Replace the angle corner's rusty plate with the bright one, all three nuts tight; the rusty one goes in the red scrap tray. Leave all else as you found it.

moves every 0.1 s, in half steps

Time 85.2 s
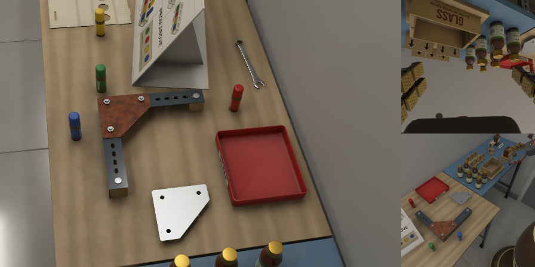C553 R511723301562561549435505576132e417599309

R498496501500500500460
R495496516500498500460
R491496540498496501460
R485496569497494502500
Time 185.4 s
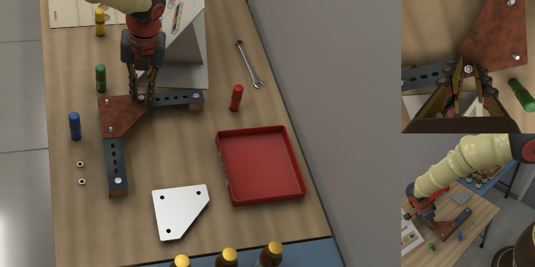C553 R496754463500600500400500499018e433622405

hold
hold
hold
hold
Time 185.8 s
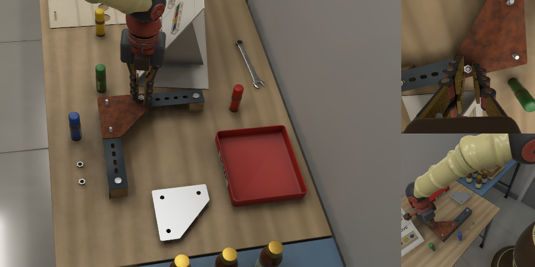C553 R496754463500600500400500499012e433622405

R499496498500456497500
R499496498500410497500
R499496498499394498500
R499496498499394498500
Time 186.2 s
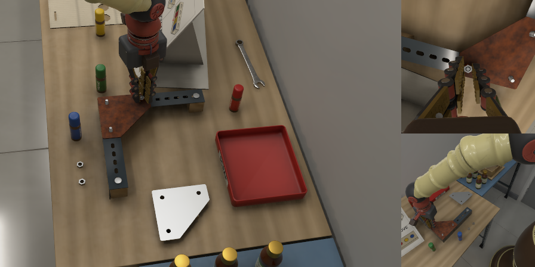C553 R496754463500600500414500449012e433622405

R499496498500394497500
R499496498502394499500
R500496500499394498500
R500496500499394498500
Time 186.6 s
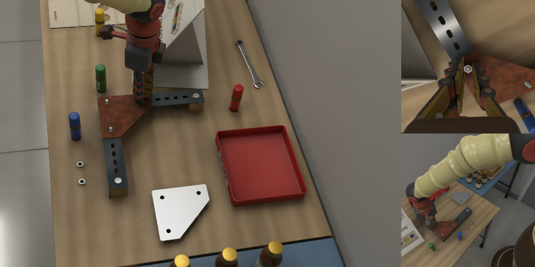C553 R495754463500600500487500401012e433622405

R500496500500394497500
R500496500502394499500
R500496500499394498500
R500496500499394498500
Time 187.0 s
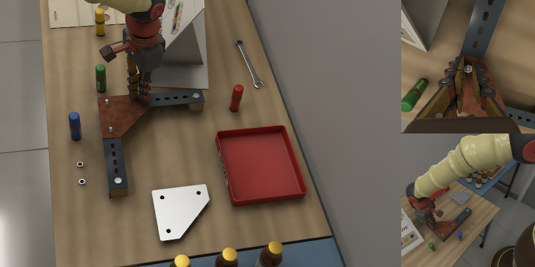C553 R496754463500600500562500422012e433622405

R500496500502394499500
R500496500502394499500
R498496501500392497500
R498496501500392497500
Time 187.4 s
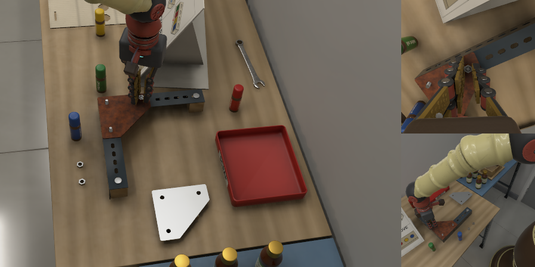C553 R496754463500600500598500481012e433622405

R498496501500394497500
R498496501500394497500
R498496501500394497500
R498496501500394497500
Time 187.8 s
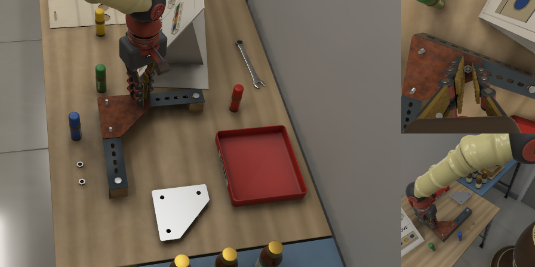C553 R496754463500600500582500558012e433622405

R498496501500394500500
R498496501500394500500
R497496500500394497500
R497496500500394497500
